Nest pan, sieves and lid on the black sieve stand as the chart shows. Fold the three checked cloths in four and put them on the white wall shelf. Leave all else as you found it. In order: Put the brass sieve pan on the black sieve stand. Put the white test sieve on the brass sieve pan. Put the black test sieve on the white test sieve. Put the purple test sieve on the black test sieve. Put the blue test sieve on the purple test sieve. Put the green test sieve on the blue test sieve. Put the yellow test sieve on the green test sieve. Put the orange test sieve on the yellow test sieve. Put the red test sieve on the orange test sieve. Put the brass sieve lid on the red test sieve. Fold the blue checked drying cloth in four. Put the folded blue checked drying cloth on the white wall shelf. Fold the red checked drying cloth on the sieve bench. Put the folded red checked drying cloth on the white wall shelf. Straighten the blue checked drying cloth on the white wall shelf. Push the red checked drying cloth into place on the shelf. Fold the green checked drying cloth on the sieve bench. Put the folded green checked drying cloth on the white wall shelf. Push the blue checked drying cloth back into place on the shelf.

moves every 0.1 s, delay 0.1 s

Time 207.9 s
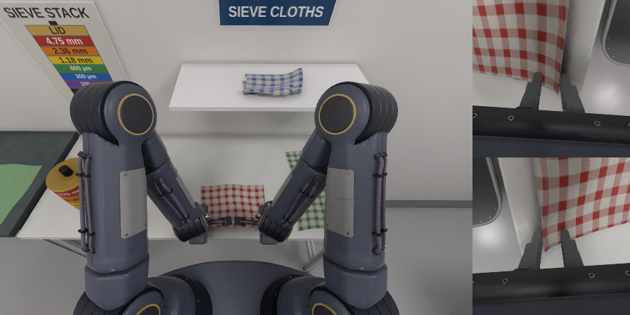C553 R523687316500594534500466594024e546559312 L471687316500594534501534406024e453557310 E500552

R501487489499500500515 L499488490500500501514e504486484
R503480490495500499500 L498480492495501501500e502472466
R505477494491502499520e495464454 L497477497490502501520e511464449
R503482498491507501500e492472460 L498481504491507501500
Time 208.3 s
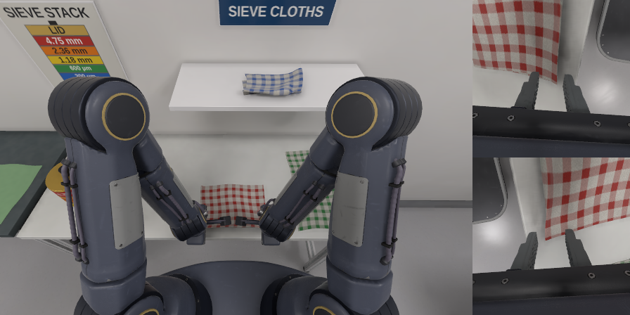C553 R524681313501596529500471596043e546552305 L470681313499596529499529404040e455551303 E500552

R502490501493512503505e497487478 L499491510493512501504
R505495503494515503500e506495493 L497496517494514501500
R506497503494515502504 L496496520495514501505
R506497502494514502500 L494495519494514502500
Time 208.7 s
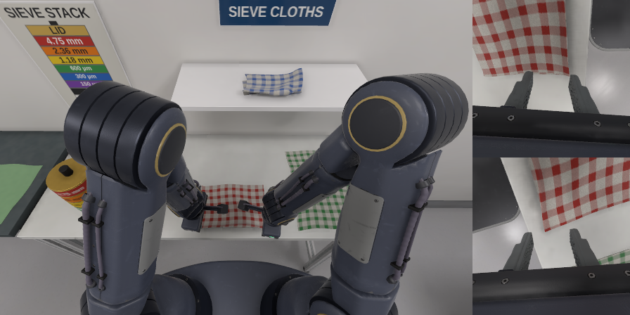C553 R526677314501598518518482597053e546544294 L469677319502598519482519403053e472544287 E500552

R506497502494514502505 L492496518494514503505
R506496502494514502500 L492496517494514502500
R506496502494514501505 L492497518494514502505
R506497503494514501500 L492497518495514502500
